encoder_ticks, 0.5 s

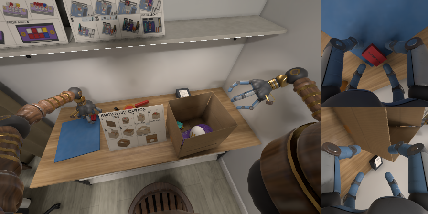R joints 95 68 -81 88 112 -89 -34, 552 -584 317, 23 67 -71, 84 24 50, 99, tips 0 -60 179, 59 0 179, 0 59 179, -60 0 179. L joints 42 73 -110 52 88 -64 -69, 795 439 33, 0 0 -100, -12 99 0, 82, tips 0 51 179, 51 0 179, 0 -51 179, -50 0 179. Torso joints 448. Base. Camera 111 -16 907, 61 -11 -78, -18 -98 0
3129,2823,1121,3047,3321,1037,1666,99,0,-60,179,59,0,179,0,59,179,-60,0,179,2521,2875,800,2644,3045,1318,1268,82,0,51,179,51,0,179,0,-51,179,-50,0,179,448,0,0,2048

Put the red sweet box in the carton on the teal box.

3129,2823,1121,3047,3322,1037,1666,100,0,-60,179,60,0,179,0,60,179,-60,0,179,2520,2872,800,2641,3041,1321,1268,68,0,42,179,42,0,179,0,-42,179,-41,0,179,448,0,0,2048
